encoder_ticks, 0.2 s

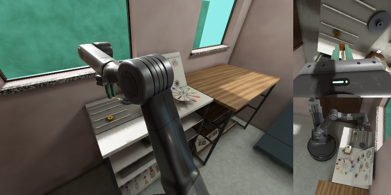R joints -85 39 43 3 105 -15, 165 560 153, -7 -13 -99, 98 17 -9, 17. Torso joints 195. Base. Head 42 34. Camera -105 62 496, 62 56 -55, 67 -74 0
1085,2493,2540,2087,3248,1879,17,195,0,0,2048,2527,2430

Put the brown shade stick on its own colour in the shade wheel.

1153,2450,2574,2069,3251,1680,0,195,0,0,2048,2527,2430
